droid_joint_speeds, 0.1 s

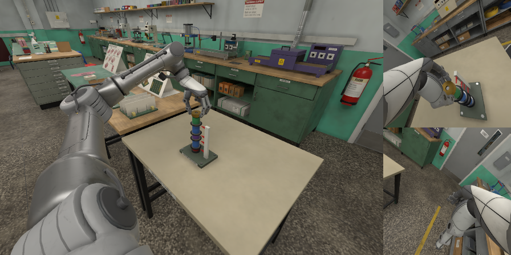R joints 70 77 -28 103 -101 96 -142, 578 -309 1108, 0 0 -100, 100 0 0, 104, tips 9 -10 133, 25 112 135, 7 113 135, -11 113 131. L joints 33 87 -9 88 118 -87 -48, 554 545 982, 1 0 -100, -47 88 -1, 35, tips 14 -25 134, 26 -76 135, 7 -77 136, -11 -46 61. Torso joints 590. Base. Head 49 32. Camera 114 70 1311, 56 64 -53, 75 -66 0

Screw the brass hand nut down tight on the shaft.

[0.00, 0.01, 0.00, 0.01, 0.00, 0.01, 0.01, 0.00, 0.000, 0.000, 0.000, 0.000, 0.000, 0.000, 0.000, 0.000, 0.000, 0.000, 0.000, 0.000, 0.45, -0.31, -0.13, -0.45, 0.01, -0.79, -0.77, 0.80, -0.005, 0.056, 0.014, 0.007, -0.034, 0.008, 0.000, -0.029, 0.010, 0.010, -0.001, 0.004, 0.000, 0.000, 0.000, 0.00, 0.00, 0.00]
